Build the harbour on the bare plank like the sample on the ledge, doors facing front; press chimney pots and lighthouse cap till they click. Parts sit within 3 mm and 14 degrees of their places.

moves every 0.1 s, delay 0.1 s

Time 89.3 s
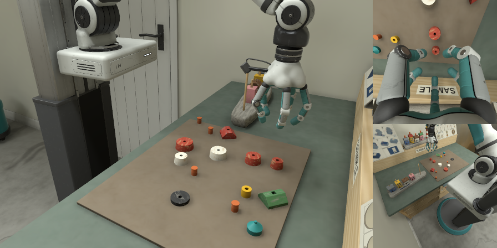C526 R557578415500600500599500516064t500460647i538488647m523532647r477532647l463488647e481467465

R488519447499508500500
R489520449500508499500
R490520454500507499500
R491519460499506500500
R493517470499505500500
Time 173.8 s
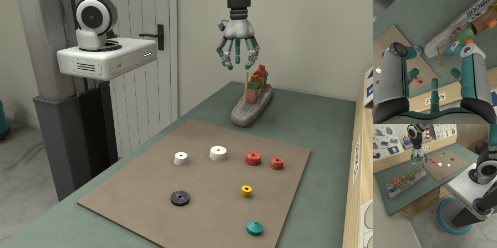C526 R545563503507600497590492458081t500452647i546485647m528539646r472539647l454485647e457442502

R496479503t500494500i506498500m503505500r496505500l494498500
R491474514500499500500t500491500i509497500m505508500r495507500l491497500
R486476527500497500500t500490500i510497500m507509500r494509500l490497500
R481480539500492501500t500489500i511497500m507509500r494509500l489497500
R477484546500488502500t500489500i511497500m507509500r493509500l489496500
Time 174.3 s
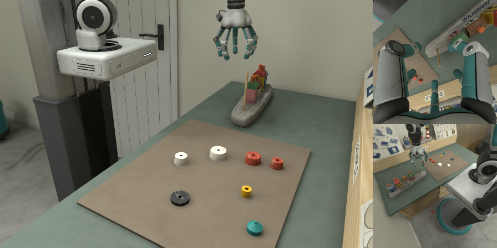C526 R542554509508600497591492460098t500443647i554482647m533546647r467546647l446482647e450439504

R474488550500487503500t500489500i511496500m507509500r493509500l489496500
R474491551500486502500t500489500i511496500m507510500r493509500l489496500
R474494551501486502500
R474496551501486503500
R474498551501486503500
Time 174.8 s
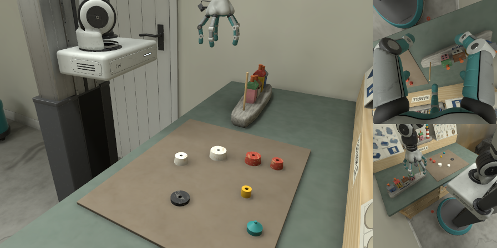C526 R530548535505600498598495483132t500426647i570477647m544560647r457559647l430477647e441437508

R475500551501485502500
R476502549501486502500
R477504545501488502500
R481506536502490502500
R486507526502492502500
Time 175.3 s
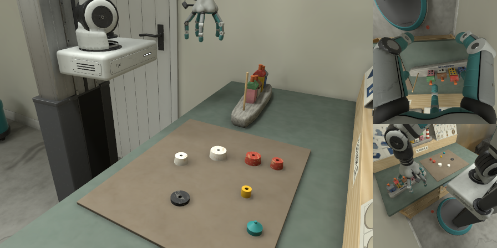C526 R517549562502600498600499508134t500425647i572477647m544561647r456560647l428477647e441437513

R492506516501495501500
R495504509
R497501503501499500500
hold
hold
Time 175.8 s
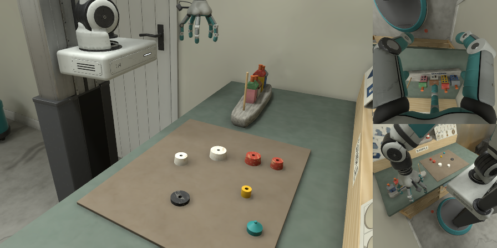C526 R512552570500600500599500516134t500425647i572477647m544561647r456560647l428477647e442438516

R500499499
hold
hold
R500499499
hold
R500500499
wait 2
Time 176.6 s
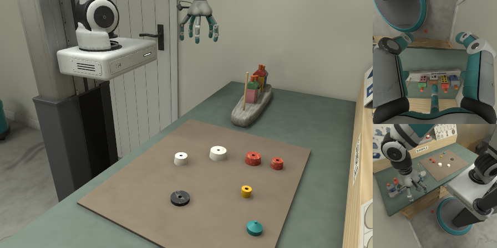C526 R513552570500600500599500516134t500425647i572477647m544561647r456560647l428477647e443438516

hold
B497497500
B490489500
B480478500
B470468500
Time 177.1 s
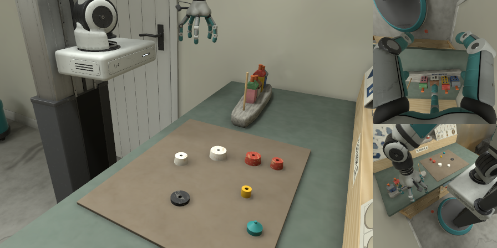C526 R510552569500600500599500516134t500425647i572477647m544561647r456560647l428477647e440438515

B464462500
B462460500
B464463501
B470469501
B480478500
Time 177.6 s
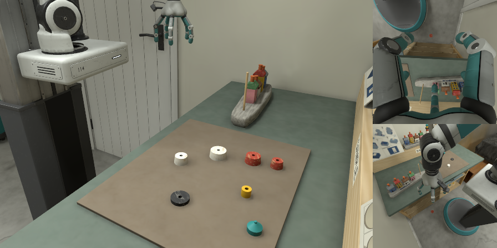C526 R484552558500600500599500516134t500425647i572477647m544561647r456560647l428477647e416438505

B491490500
hold
hold
hold
hold
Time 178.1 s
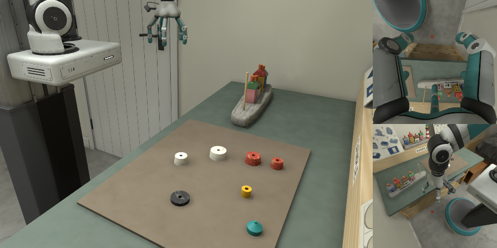C526 R480552557500600500599500516134t500425647i572477647m544561647r456560647l428477647e409438503

hold
hold
hold
hold
hold
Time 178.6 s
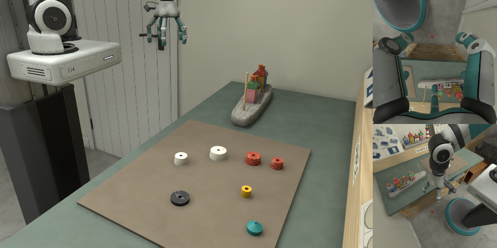C526 R479552557500600500599500516134t500425647i572477647m544561647r456560647l428477647e409438502

R499502499
R499505499e501506501
R499508499e500511500
R499511499e500514500
R499514499e500516500
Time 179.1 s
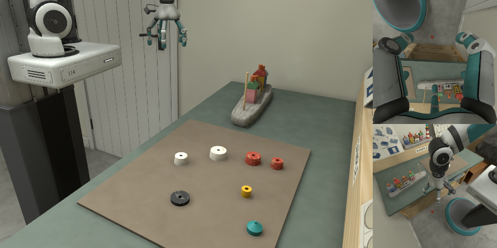C526 R479555557500600500599500516134t500425647i572477647m544561647r456560647l428477647e409440502

R499518499e501519501
R500521499e501521501
R500523499e502522502
R499525499e502522502
R499523499e502522502
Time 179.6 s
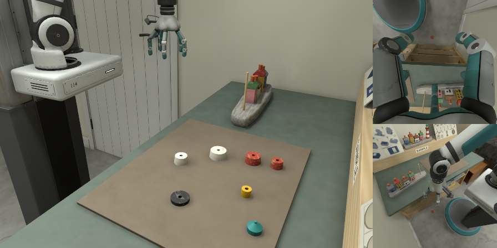C526 R479566557500600500599500516134t500425647i572477647m544561647r456560647l428477647e409450503

R499522499e501522501
R499520499e501522501
R499520499e501521501
R499519500e501521501
R499520499e501521501
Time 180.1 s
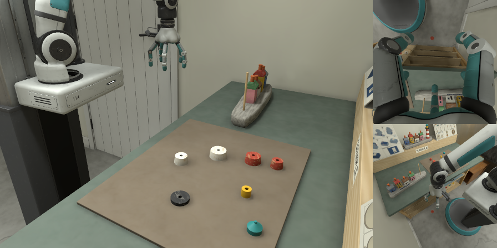C526 R479578557500600500599500516134t500425647i572477647m544561647r456560647l428477647e410462503

R499520499e501521501
R500519499e500521500
R500520499e501522501
R499521499e501522501
R499521499e501521501
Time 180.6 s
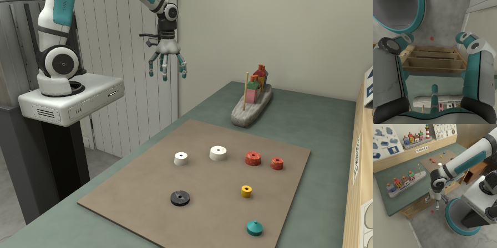C526 R479589556500600500599500516134t500425647i572477647m544561647r456560647l428477647e410473503

R499519500e501521501
R499519500e501521501
R499519499e500521500
R500519499e500521500
R500521499e501522501
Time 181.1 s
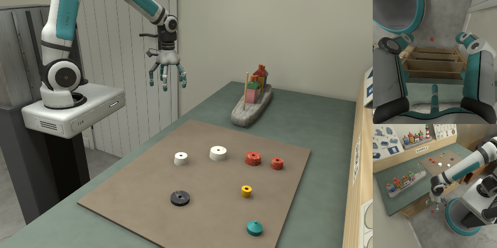C526 R479600557500600500599500516134t500425647i572477647m544561647r456560647l428477647e410484503

R499521499e501522501
R499520499e500521501
R499519500e500521501
R499521500e501522501
R500521499e501522501
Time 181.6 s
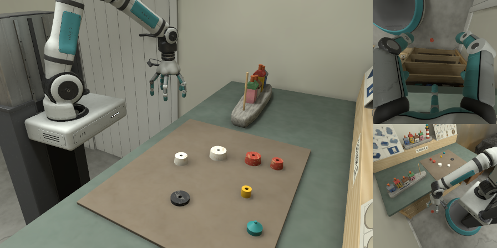C526 R479612557500600500599500516134t500425647i572477647m544561647r456560647l428477647e410495503

R500521499e501522501
R499521499e501522501
R499520499e500521500
R499519499e500521500
R500520500e501521501
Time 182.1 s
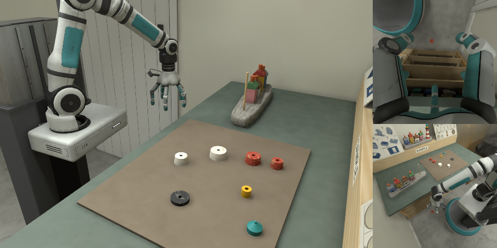C526 R479623556500600500599500516134t500425647i572477647m544561647r456560647l428477647e410507503

R500520500e501521501
R500520499e501521501
R499520499e500521500
R499521499e500521501
R499520500e501521501
